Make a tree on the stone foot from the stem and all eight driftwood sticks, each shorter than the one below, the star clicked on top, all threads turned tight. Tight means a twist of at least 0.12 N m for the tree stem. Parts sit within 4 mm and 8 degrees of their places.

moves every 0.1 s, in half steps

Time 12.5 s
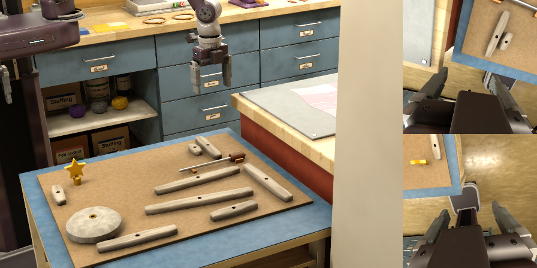C523 R359624608500600501413500451094e342501625 L503642670500600500414500450094e460531683

R498498502 L498498502
B499501503
B497502512
B494505525
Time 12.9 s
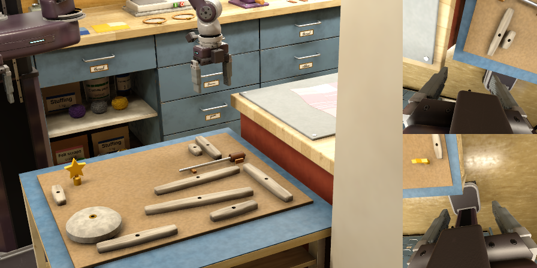C523 R361624609500600501414500449094e343501626 L504642674500600500415500448094e461531686

B491507537
R497498504 B488510548
B486511558
B483513567
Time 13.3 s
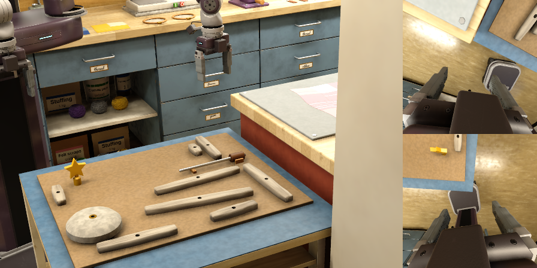C523 R374624619499600501422500437094e353501632 L506642704500600500423500436094e461531707

B481513574
L496496499 B480514578
L496496499 B480515580
B480515580
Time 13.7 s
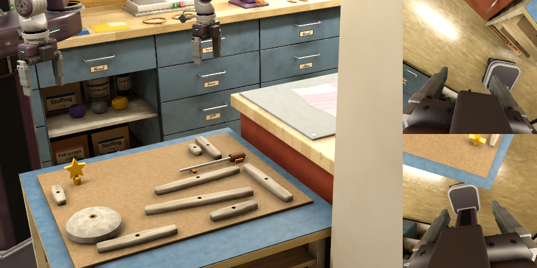C523 R389624636499600500436500423094e367501645 L501642745500600500437500422094e456531742

B480514579
B481514575
B483513569
B485512561
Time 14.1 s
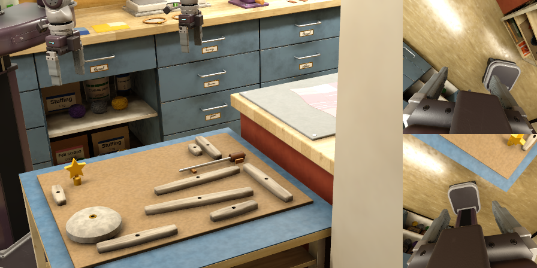C523 R401624656499600500454500411094e377501661 L488642787500600500456500410094e444531775

B487510552
B490508541
B493505529
B496503517
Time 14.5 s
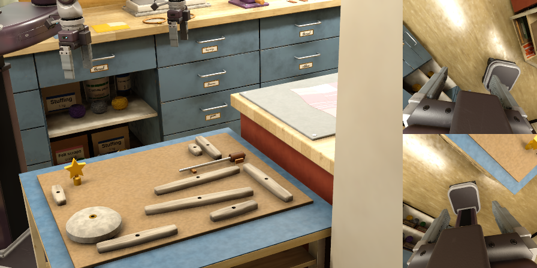C523 R406624669499600500466500406094e382501671 L475642810500600499467500406094e434531792

B500500508
B504497510
B509493521
B514490534
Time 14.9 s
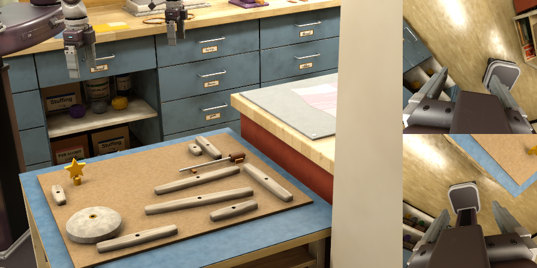C523 R410624671499600500471500404094e385501671 L472642815500600500472500404094e432531794

B519486546
B523483556
B526481565
B529479572
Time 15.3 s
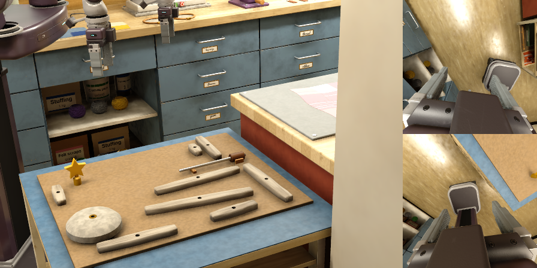C523 R426624673499600500487500401094e399501670 L462642826500600500489500401094e427531799

B532477577
B533477580
B534477581
B533477580
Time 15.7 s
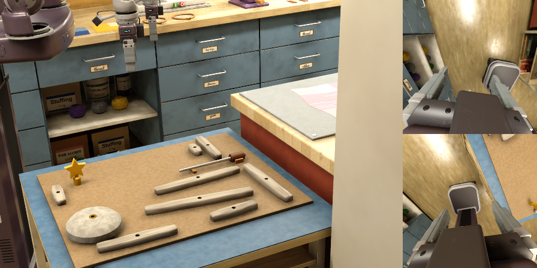C523 R446624682499600500510500401094e421501672 L447642839500600500512500401094e418531804

B532478577
B529479572
B526481565
B522483556
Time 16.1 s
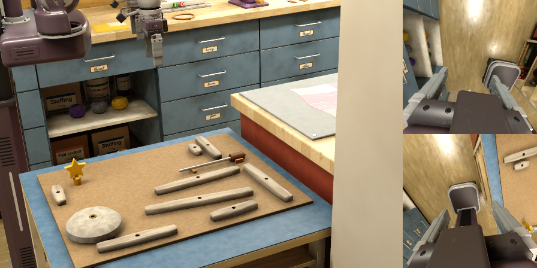C523 R460624691499600500528500404094e439501678 L432642846500600500530500405094e409531807

B519487545
B514490534
B509494521
B503497509
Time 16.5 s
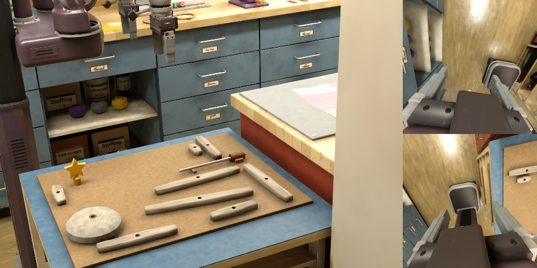C523 R468624698499600500538500408094e448501683 L423642849500600500540500408094e404531807

hold
hold
hold
hold
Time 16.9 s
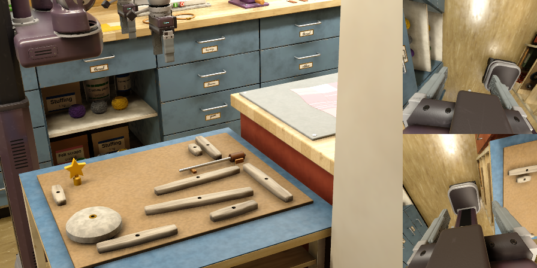C523 R467624698499600500538500408094e448501683 L423642849500600500540500408094e404531807

R502500498
hold
hold
hold
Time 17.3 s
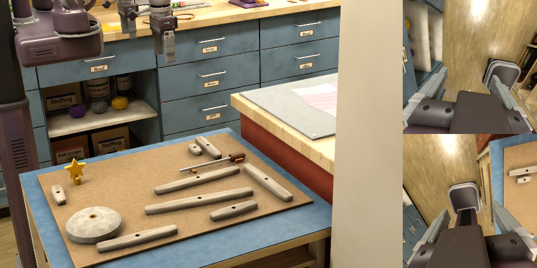C523 R467624698499600500538500408094e448501683 L423642849500600500540500408094e404531807

R498504498 L498502498
R500516498e502518500 L500516498e500520500
R500532498e500534500 L500532498e500536500
R498542498e498544498 L500540498e500544500
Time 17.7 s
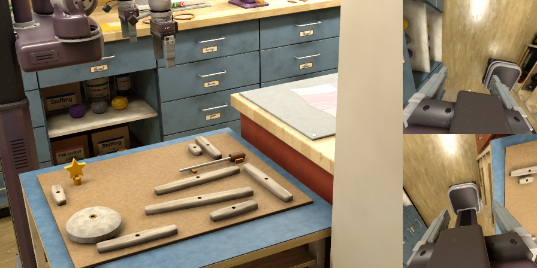C523 R467629698499600500538500408094e448505684 L423647849500600500540500408094e404535808

R498538498e498540498 L500534498e500538500
R498526498e498528498 L499524496e500528500
hold
hold
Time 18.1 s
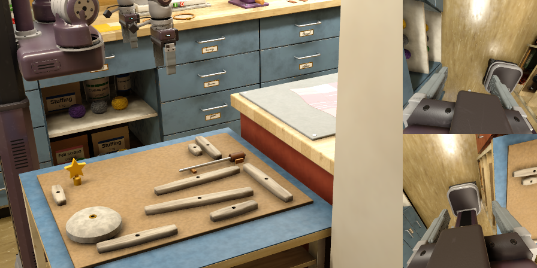C523 R467633698499600500538500408094e448511683 L423652849500600500540500408094e404540807

hold
hold
hold
R504504484504516501500
R510508471506534501494
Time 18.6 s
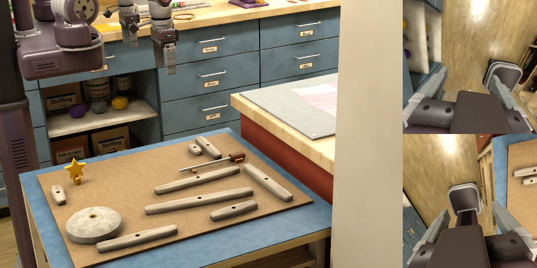C523 R467634698499600500535501406094e449511683 L423652849500600500540500408094e404540807

R516512462508546501500
R518512458510550501495
R518514456512554502500
R516514456510556501497
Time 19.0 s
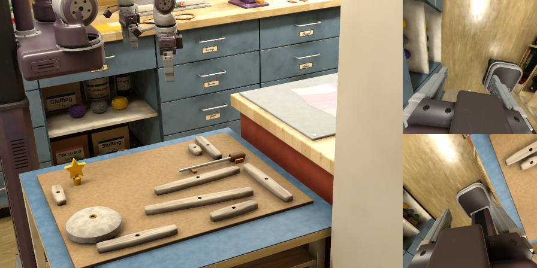C523 R471636690499600508500508400085e452513675 L423652849500600500540500408094e404540807

R516514456510556501500
R518514456510556501497
R519516454512554502500
R519516454512554500496
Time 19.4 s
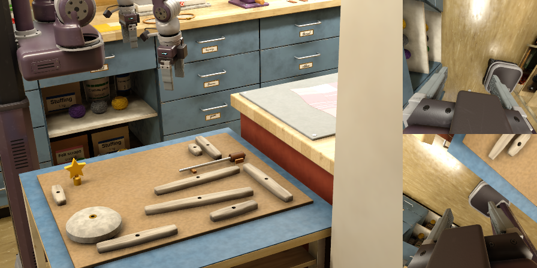C523 R475640681502599516460515409079e452517666 L423652849500600500540500408094e404540807

R521514454510556499500
R521514454510556501497
R521514454512556502500
R521516454512554502496
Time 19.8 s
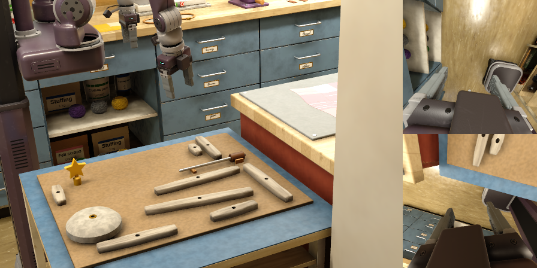C523 R480643672509597522428521434072e450522658 L423652849500600500540500408094e404541807

R521514452512554500500
R521514450514554500496
R523514451514554500500
R523516451514554502496
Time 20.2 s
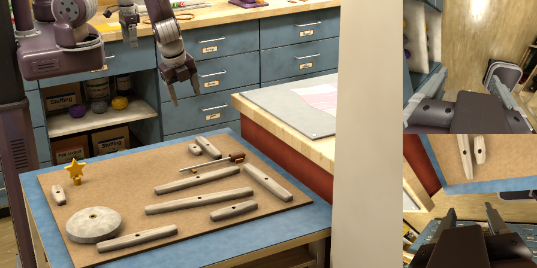C523 R484646662518595526408526469064e449527650 L423652848500600500540500408094e404541807

R523516451516554500500
R523516449516554500496
R524516445516554500500
R524516445516554500496
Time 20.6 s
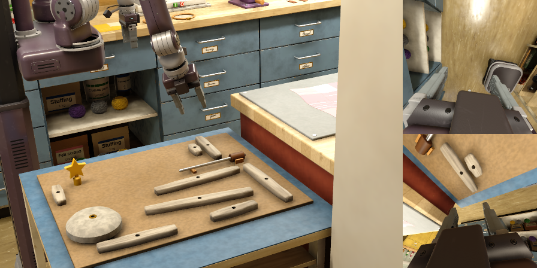C523 R490650652528592529404526510056e450532643 L423652848500600500540500408094e404541807

R526516443518554499500
R526518443520554499495
R527518441520552499500 L498498500
R527518439522552499496
